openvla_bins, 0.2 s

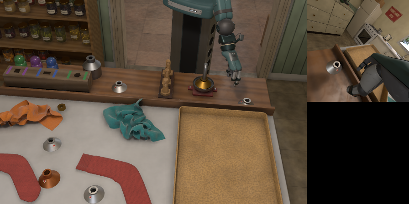R 358 -105 1582, 0 71 70, 27 67 -69, 35, tips 15 13 124, 16 81 125, 7 44 74. Base. Camera 1163, 0 -72 -70

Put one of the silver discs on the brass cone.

146 142 130 120 87 117 93 128 128 128 128 128 128 128 128 128 128 128 128
